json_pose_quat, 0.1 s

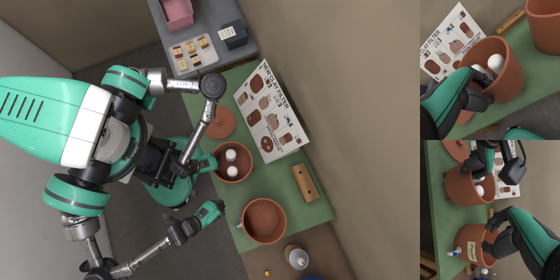R 481 -104 246, 49 -5 -87, 11 99 1, 26, tips 15 27 124, 23 68 125, 6 69 124, -10 40 66, -21 40 59. L 381 60 154, 0 0 -100, -74 -67 0, 5, tips 14 -44 122, 23 -63 125, 7 -65 126, -10 -43 55, -22 -42 51. Base. Camera 501 -15 1191, -16 19 -97, 93 37 -9
{"right": {"position": [0.481, -0.104, 0.246], "rotation": [0.256, 0.056, 0.965, -0.010], "gripper": 0.026, "thumb": [0.015, 0.027, 0.124], "index": [0.023, 0.068, 0.125], "middle": [0.006, 0.069, 0.124], "ring": [-0.010, 0.040, 0.066], "little": [-0.021, 0.040, 0.059]}, "left": {"position": [0.381, 0.060, 0.154], "rotation": [0.000, 0.914, -0.406, 0.000], "gripper": 0.005, "thumb": [0.014, -0.044, 0.122], "index": [0.023, -0.063, 0.125], "middle": [0.007, -0.065, 0.126], "ring": [-0.010, -0.043, 0.055], "little": [-0.022, -0.042, 0.051]}, "base": [0.000, 0.000, 0.000]}

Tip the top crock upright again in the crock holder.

{"right": {"position": [0.482, -0.103, 0.245], "rotation": [0.255, 0.056, 0.965, -0.010], "gripper": 0.030, "thumb": [0.015, 0.024, 0.125], "index": [0.023, 0.069, 0.125], "middle": [0.006, 0.069, 0.125], "ring": [-0.011, 0.040, 0.066], "little": [-0.021, 0.039, 0.060]}, "left": {"position": [0.378, 0.060, 0.146], "rotation": [0.005, 0.914, -0.406, -0.003], "gripper": 0.010, "thumb": [0.014, -0.041, 0.122], "index": [0.023, -0.067, 0.125], "middle": [0.007, -0.069, 0.126], "little": [-0.021, -0.041, 0.052]}}
